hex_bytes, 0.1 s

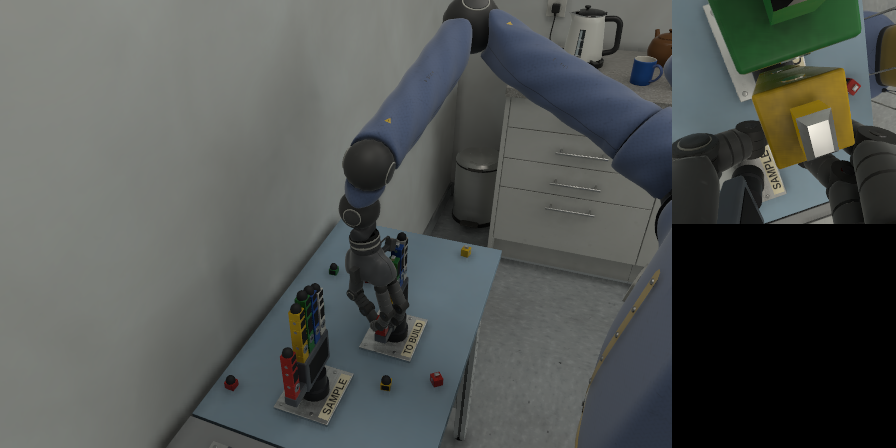R 51 816 874, 12 99 -6, 72 -13 -68, 4, tips 0 -14 173, 15 21 178, -15 2 175. Base. Camera 941, -2 55 83, 100 4 0

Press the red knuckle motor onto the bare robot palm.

7F780B809800800800FFF8006E18B080092889A8008BD87C800800800
